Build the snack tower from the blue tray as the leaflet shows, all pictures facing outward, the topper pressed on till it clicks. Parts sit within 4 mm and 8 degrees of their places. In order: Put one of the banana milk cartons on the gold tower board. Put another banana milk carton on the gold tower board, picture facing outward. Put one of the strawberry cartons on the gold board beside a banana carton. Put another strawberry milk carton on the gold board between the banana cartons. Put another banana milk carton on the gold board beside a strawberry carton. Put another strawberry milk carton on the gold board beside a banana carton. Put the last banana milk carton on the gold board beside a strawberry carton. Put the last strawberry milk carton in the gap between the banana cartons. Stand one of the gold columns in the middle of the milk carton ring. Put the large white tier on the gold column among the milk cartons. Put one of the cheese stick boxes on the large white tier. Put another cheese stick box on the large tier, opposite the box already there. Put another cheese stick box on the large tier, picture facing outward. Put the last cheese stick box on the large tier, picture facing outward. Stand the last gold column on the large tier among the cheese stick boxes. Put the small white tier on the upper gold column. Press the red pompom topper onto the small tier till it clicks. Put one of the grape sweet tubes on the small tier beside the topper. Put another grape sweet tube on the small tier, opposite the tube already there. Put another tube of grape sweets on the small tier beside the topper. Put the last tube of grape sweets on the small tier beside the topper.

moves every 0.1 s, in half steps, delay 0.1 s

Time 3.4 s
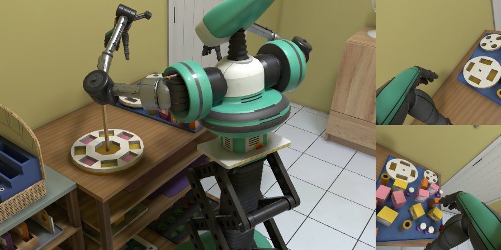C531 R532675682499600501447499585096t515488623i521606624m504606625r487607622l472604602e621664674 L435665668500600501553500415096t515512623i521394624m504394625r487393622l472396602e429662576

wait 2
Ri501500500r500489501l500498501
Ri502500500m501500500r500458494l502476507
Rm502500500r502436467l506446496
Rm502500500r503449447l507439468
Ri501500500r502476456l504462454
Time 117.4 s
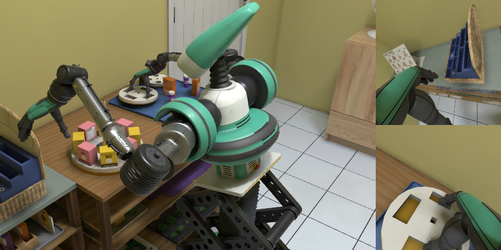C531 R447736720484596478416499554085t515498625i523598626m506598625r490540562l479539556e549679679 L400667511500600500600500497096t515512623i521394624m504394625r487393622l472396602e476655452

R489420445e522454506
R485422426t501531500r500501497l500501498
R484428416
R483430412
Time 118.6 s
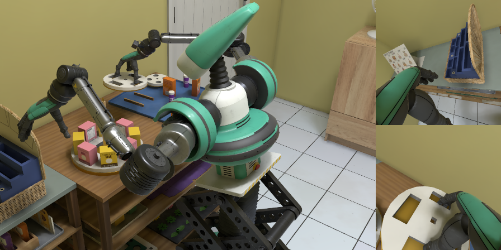C531 R438696671484596478416499554085t515497625i523597626m506598625r490542556l478542551e551658678 L400667511500600500600500497096t515512623i521394624m504394625r487393622l472396602e476655452

R481446402
R481448402
R480446403
R483448403
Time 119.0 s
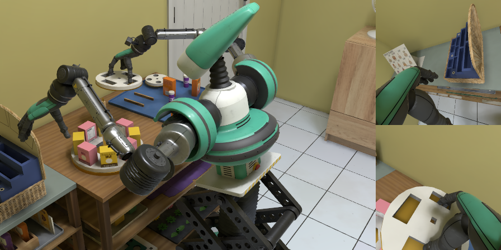C531 R434685651484596478416499554085t515497625i523597626m506598625r490542556l478542551e544650674 L400667511500600500600500497096t515512623i521394624m504394625r487393622l472396602e476655452

R483454401e457460466
R480464398e450460459
R479480393e449468458
R479494393e446476455
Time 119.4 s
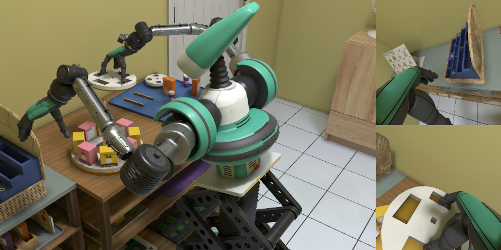C531 R431676630484596478416499554085t515497625i523597626m506598625r490542556l478542551e535643667 L400667511500600500600500497096t515512623i521394624m504394625r487393622l472396602e476655452

R481498402499502501500
R484502416
R490510440
R494520464
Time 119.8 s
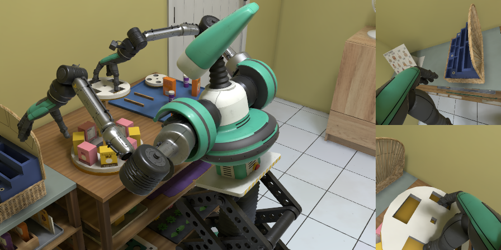C531 R427676610484596478417499555085t515497625i523597626m506598625r490542556l478542551e524639658 L400667511500600500600500497096t515512623i521394624m504394625r487393622l472396602e476655452

R498518486
hold
hold
R501498499
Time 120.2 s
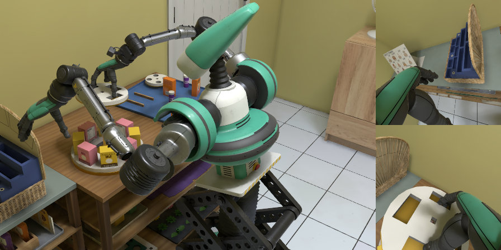C531 R426679605484596478417499555085t515497625i523597626m506598625r490542556l478542551e522639656 L400667511500600500600500497096t515512623i521394624m504394625r487393622l472396602e476655452

R501498499501500499500
R500498497510500493500
R499498496517498486500
R500502494514498489500t500530500i499483502r500501499l500500499
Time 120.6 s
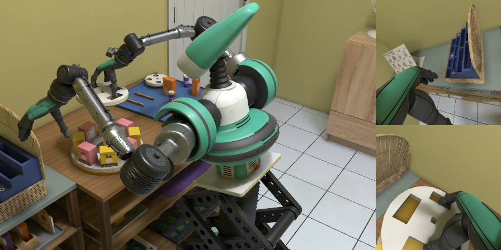C531 R426679605487597482416499555085t515497625i523597626m506598625r490542556l478542551e521639655 L400667511500600500600500497096t515512623i521394624m504394625r487393622l472396602e476655452

R500506497
R501514501
R501520501
R501520501
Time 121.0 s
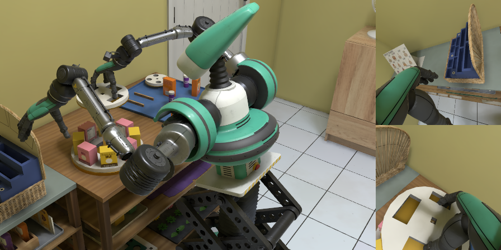C531 R426681605490599486416499554085t514497625i523597626m506598625r490543555l478542551e518638652 L400667511500600500600500497096t515512623i521394624m504394625r487393622l472396602e476655452

R500514500
R501510499
R501508499e500496497
R500508500
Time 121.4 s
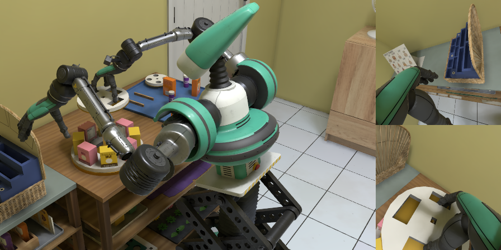C531 R426684605490599486416499554085t514497625i523597626m506598625r490543555l478542551e518639653 L400667511500600501600500497096t515512623i521394624m504394625r487393622l472396602e476655452

R501508499
R501506499
hold
hold
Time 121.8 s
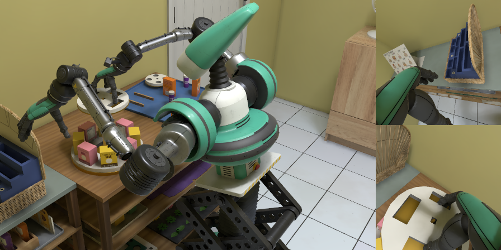C531 R426686605490599486416499554085t514497625i523597626m506598625r490543555l478542551e518639653 L400667511500600500600500497096t515512623i521394624m504394625r487393622l472396602e476655452

hold
R501516499
R501534499
R501556501
R501568499t502530500m500485499
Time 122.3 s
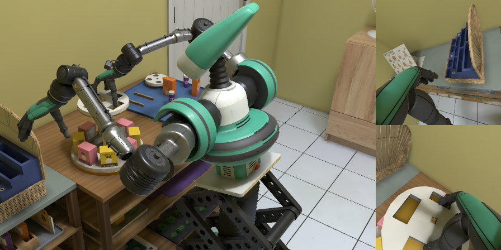C531 R426689605490599486416499555085t514497625i523598626m506598625r490543555l478542551e518640653 L400667511500600501600500497096t515512623i521394624m504394625r487393622l472396602e476655452

R503576500e491522505
R501576499
R501576499
R501574499
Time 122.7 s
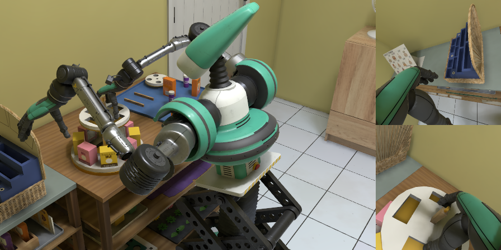C531 R426704605490599486416499554085t515497625i523597626m506597625r490543555l478542551e516645655 L400667511500600501600500497096t515512623i521394624m504394625r487393622l472396602e476655452

R501556499
R501536499500500500500
R501516499
hold
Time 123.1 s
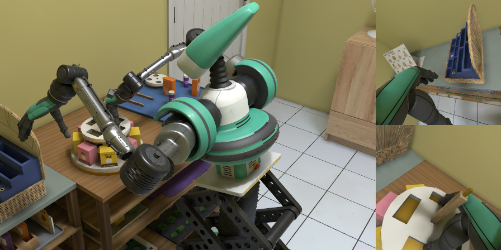C531 R426716605490599486416500555085t515497625i523597626m507597625r490543555l478542551e514651655 L400667511500600500600500497096t515512623i521394624m504394625r487393622l472396602e476655452

R501500499
hold
Rt500522501i499487501m500489500
Rt500507501i500496501m500496500
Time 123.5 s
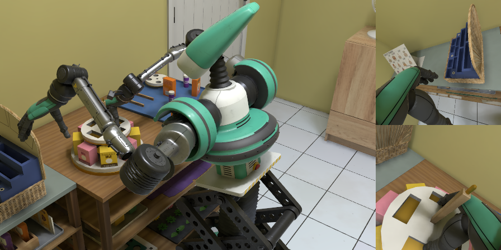C531 R426717605490599486416500555085t515497625i523597626m507597625r490543555l478542551e514651655 L400667511500600500600500497096t515512623i521394624m504394625r487393622l472396602e476655452

Rt500499500i500501500m500501500
Rt500499500i500501500m500501500
Rt500499500i500501500m500501500
Rt500499500i500501500m500502500
Rt500496499i500502500m500505500r500499501l500499501
Rt500495499i500503499m500505500r500499502l501497503
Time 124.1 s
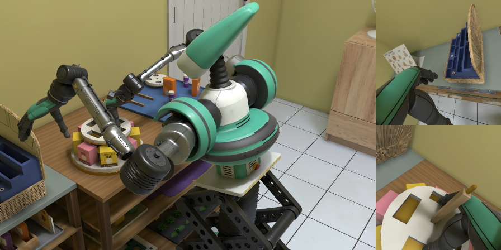C531 R426717605490599486416500555092t515494624i523601625m507601625r490543555l478542551e514651655 L400667511500600500600500497096t515512623i521394624m504394625r487393622l472396602e476655452

Ri500504499m500503500r500499505l500499504
Rt500498500i500502500r500499504l501499503
Rr500499507l501500506
Rr500499505
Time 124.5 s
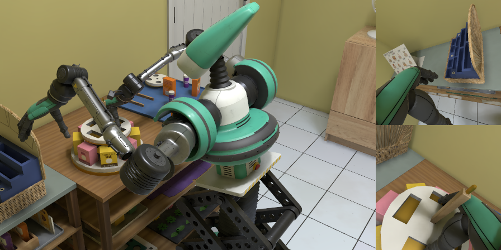C531 R426717605490599486416500555096t515489623i524605624m507605625r490541560l478540555e514651655 L400667511500600500600500497096t515512623i521394624m504394625r487393622l472396602e476655452

R500494500t500506501i500498500m500496500r500499505e499492496
R500472500t500511501i500494500m500491500l500500502e503480494
R499444499t500513501i500490500m500487501e507470496
R500416497t500511500i500503499m500487500
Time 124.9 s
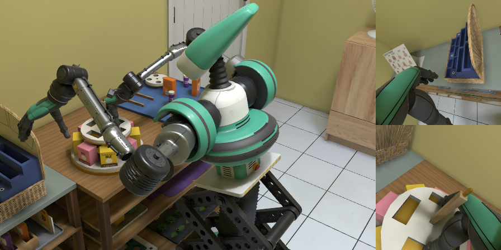C531 R426713605491599486416500555086t515497625i523598626m507599625r490540566l479539559e514650655 L400667511500600500600500497096t515512623i521394624m504394625r487393622l472396602e476656452

R504406502t500510500m500488500
R511408514t500511500m500488500
R522422535500498500500t500512500m500488500
R541460560497496500500t500501500i500497501m499500500e562486546
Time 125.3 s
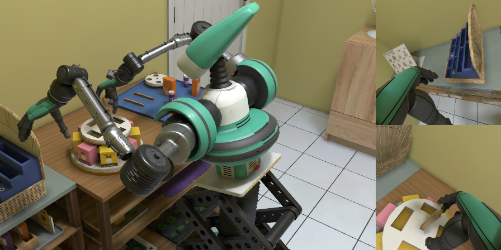C531 R427697606490599486416499555071t515509625i523604625m507585625r490540566l479539560e518643655 L400667510500600501600500497096t515512623i521394624m504394625r487393622l472396602e476655452

R557494581496496501500t500509499i500490502m500497499r500500498l500500498
R565510592496496501500t500501499i500495500m500496500r499500500l501500500
R567512594499494501500i500492499m500495500r500500501
R564512594499494501500t500501500i500493499m500496500r500500501l500500501e602528555
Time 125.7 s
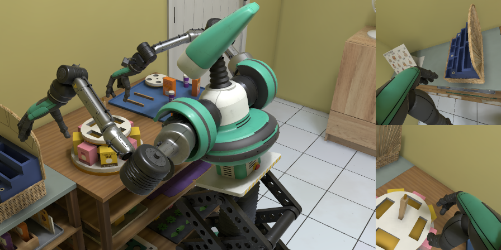C531 R439693623489598484415499552055t515517624i523596626m506578625r490540565l479539559e533644667 L400667511500600501600500497096t515512623i521394624m504394625r487393622l472396602e476655452

R565512592497494500500i500489499e605526544
R565510592496494501500i501488500m500499500e604530534
R565510592i501488500e604538528
R564508594497496500500t500505500i500498501m500497500e599534517
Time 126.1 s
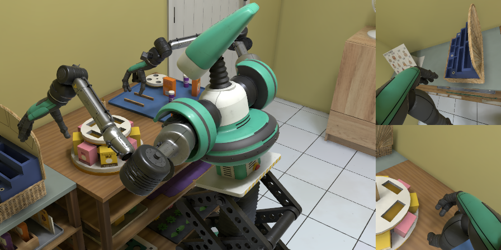C531 R452695642488598481412499548046t515518624i524583625m506575625r490540566l478539560e554650677 L400667511500600501600500497096t515512623i521394624m504394625r487393622l472396602e476656452

R565508592497494500500t501516497i499495500m500492498r500500497l501500498e595538510
R565508592496494501500t500499500i500496500m500501500r500501500l501500500e592538501
R564508594497494503500m500503501r500500501e586534495
R565510595497496500500l500500501
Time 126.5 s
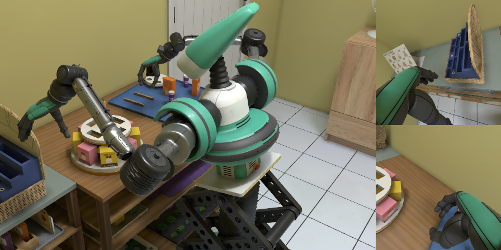C531 R465697662488597479411499545035t515525623i524577626m506572624r490540565l479539559e574658679 L400667511500600501600500497096t515512623i521394624m504394625r487393622l472396602e476655452

R565508592497496500500
R565508592497494500500t500499500
R564508594497494503500
R565508595497494503500
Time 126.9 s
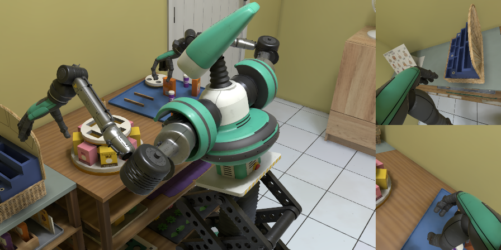C531 R478699681488596476409499541042t515518624i524576626m506575626r490540566l479539560e589664677 L400667511500600501600500497096t515512623i521394624m504394625r487393622l472396602e476655452

R565508592497494500500
R565508592497494500500
R564508594497496500500
R564510594497496503500
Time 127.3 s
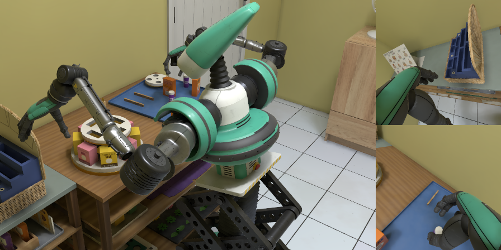C531 R492701700488596473408499538042t515518624i524576626m506575626r490540566l479539560e597668674 L400667511500600501600500497096t515512623i521394624m504394625r487393622l472396602e476655452

R565510592497494503500
R565512592497494500500
R565512592497494500500
R563512592497494500500e477490514
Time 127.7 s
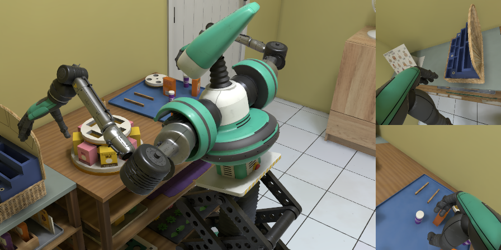C531 R505703719488595470406499535042t515518624i524575626m506575626r490540566l479539560e598669674 L400667511500600501600500497096t515512623i521394624m504394625r487393622l472396602e476655452

R561516588499496501500
R549532572500496500500
R535556549
R518562525
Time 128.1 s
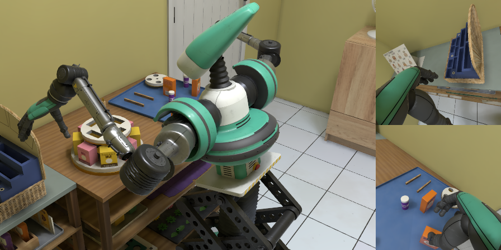C531 R516708736489594468405499531042t515518624i524575626m506575626r490540566l479539560e592668676 L400667511500600501600500497096t515512623i521394624m504394625r487393622l472396602e476655452

R507556510500500500500
R501534501
hold
hold
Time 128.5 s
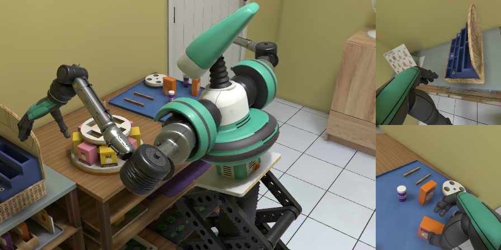C531 R517718738489594468405499531042t515518624i524575626m506575626r490540566l479539560e589670677 L400667511500600500600500497096t515512623i521394624m504394625r487393622l472396602e476655452

hold
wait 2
R497500500
hold
hold
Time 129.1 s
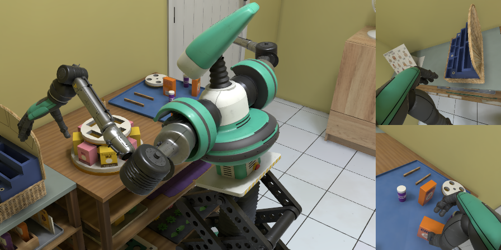C531 R517718738489594468405499531042t515518624i524575626m506575626r490540566l479539560e589670677 L400667511500600500600500497096t515512623i521394624m504394625r487393622l472396602e476655452

hold
R501520499
R501540499
R501548499
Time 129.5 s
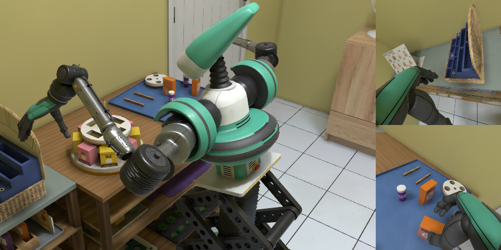C531 R517720738489594468405499531042t515518624i524575626m506575626r490540566l479539560e589671677 L400667511500600501600500497096t515512623i521394624m504394625r487393622l472396602e476655452

R500538500
R500522500
hold
hold
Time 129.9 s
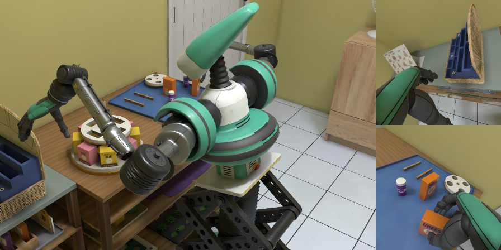C531 R517727738489594468405499531042t515518624i524575626m506575626r490540566l479539560e589673677 L400667511500600500600500497096t515512623i521394624m504394625r487393622l472396602e476655452

Rt500502500i500497500m500497500
Rt500508500i500491500m500491500
Rt500512500i500487500m500487500
Rt500511500i500489500m500492500
Rt500503500m500494499
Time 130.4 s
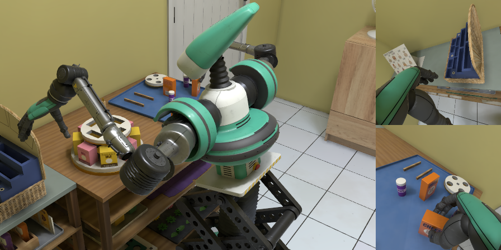C531 R517727738489594468405499531027t515525624i524568626m506567626r490540566l479539560e589673677 L400667511500600500600500497096t515512623i521394624m504394625r487393622l472396602e476655452

Rt500503499i499498499m500498499r500500499
Rt501508497i499497498m500496497r500500497l500500498
Rt501514496i499495498m499495497l501500497
R500496500r500500497
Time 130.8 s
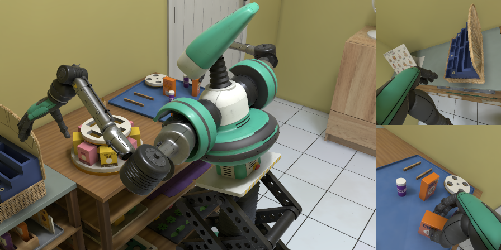C531 R517727738489594468405499531025t515525624i524565626m507565625r490540565l479539559e589673677 L400667511500600500600500497096t515512623i521394624m504394625r487393622l472396602e476655452

R500480500i499493498m500494498r500500497l501501497
R499460496r500500497
R489446477501502501500r500500497l500500498
R478444457r500500497l500500498
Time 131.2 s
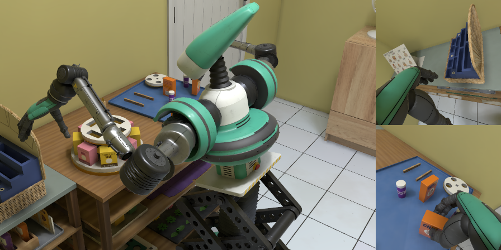C531 R517723738489594468405499531023t515526624i524565625m507565625r490540561l479540555e589672677 L400667511500600500600500497096t515512623i521394624m504394625r487393622l472396602e476655452

R464450433501504501500
R453460415501504501500t502512497r500501497l500501498
R449470405503504503500
R449472402503504503500
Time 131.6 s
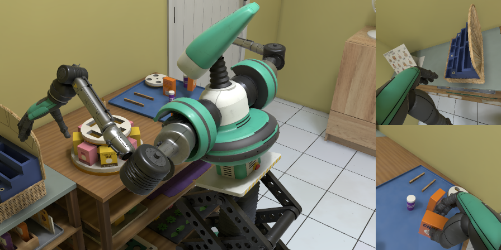C531 R510714725487595470406498534023t515526624i524565625m507565625r490540558l479540553e598671674 L400667511500600500600500497096t515512623i521394624m504394625r487393622l472396602e476655452

R449474402503506503500r499501499l500501498
R447474404501506504500
R449478402500504503500
R449478402501504501500r500502499
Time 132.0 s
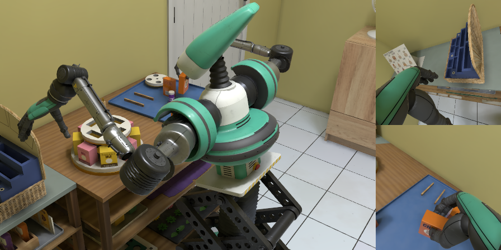C531 R500708705484595473407495537023t515526624i524565625m507565625r490541557l478541551e604671670 L400667511500600500600500497096t515512623i521394624m504394625r487393622l472396602e476655452

R447480401501504501500
R446478402501506504500
R447480404501506504500
R447478404503504503500e471484516
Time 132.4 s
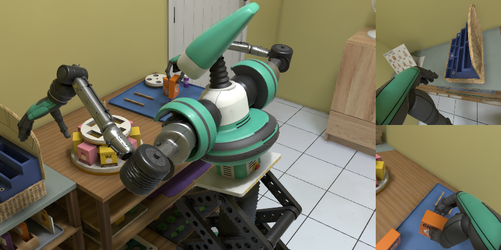C531 R489704685482595475409493540023t515526624i524565625m507565625r490543556l478541551e603671671 L400667511500600500600500497096t515512623i521394624m504394625r487393622l472396602e476655452

R447480401501504501500e461478520 Le504492499
R447478401503504503500e451476524
R449482402503506503500e440476524
R447480404503506503500e429468524
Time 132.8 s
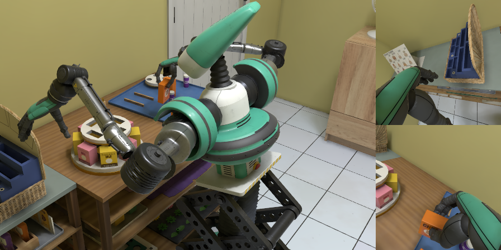C531 R478700665479595477410491543023t515526624i524565625m507565625r490543556l478541551e595667675 L400667511500600500600500497096t515512623i521394624m504394625r487393622l472396602e477654452

R447478404503506503500
R449480402
R447478401501504501500
R447480401503506503500
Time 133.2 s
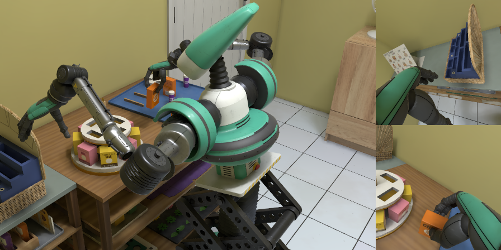C531 R468696645477595480412488546023t515526624i524565625m507565625r490543556l478541551e579660679 L400667511500600500600500497096t515512623i521394624m504394625r487393622l472396602e476655452

R449478402503506503500e389452490
R449478402503506503500e386450479
R447482404504506502500e382450466
R447490401504504502500
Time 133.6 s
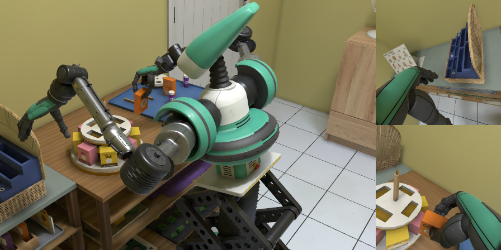C531 R457692625475595483414486549023t515526624i524565625m507565625r490543556l478541551e556651677 L400667511500600500600500497096t515512623i521394624m504394625r487393622l472396602e477655452

R446494402503504503500
R447496404503506503500e391474438
R454500411503506503500e404478434
R461502421e425484441
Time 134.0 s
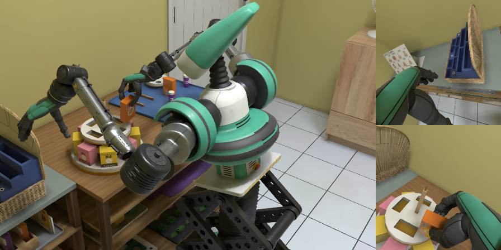C531 R446691605473595486416484552023t515526624i524565625m507565625r490543556l478541551e532644667 L400667511500600500600500497096t515512623i521394624m504394625r487393622l472396602e477655452

R473512446501502501500e447494456
R484522471
R493518490
hold
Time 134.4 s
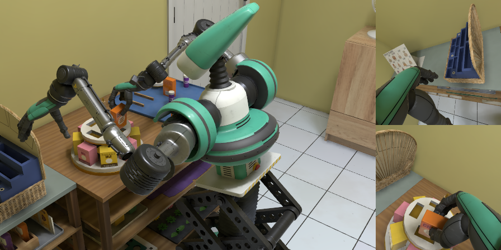C531 R440693593473595489417483553023t515526624i524565625m507565625r490543556l478541551e520642657 L400667510500600500600500497096t515512623i521394624m504394625r487393622l472396602e476655452

hold
hold
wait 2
R500502500
R500506500497498500500
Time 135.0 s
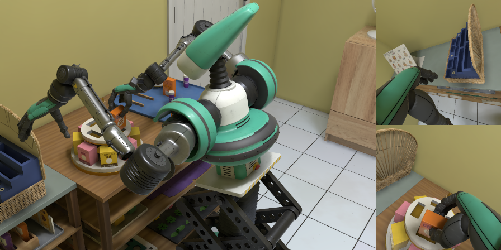C531 R440694592472595488417483553023t515526624i524565625m507565625r490543556l478541551e519643657 L400667511500600501600500497096t515512623i521394624m504394625r487393622l472396602e477655452

R501510499
R501512499
R502508496
R502506493499500499500
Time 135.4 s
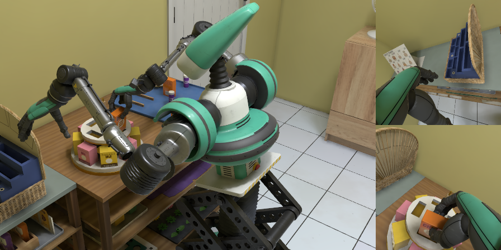C531 R440696592472595487417483553023t515526624i524565625m507565625r490543556l478541551e519644657 L400667511500600500600500497096t515512623i521394624m504394625r487393622l472396602e476655452

R496506504487500493500
R490508518475500488500
R489510527475500488500t500513497i499494499m499495499
R492510521480500491500
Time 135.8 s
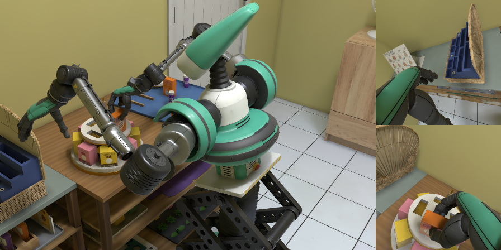C531 R439698592477595479416492554023t515526624i524565625m507565625r490543556l478541551e520647660 L400667510500600501600500497096t515512623i521394624m504394625r487393622l472396602e476655452

R494510511
R497508503
Re500494497
hold
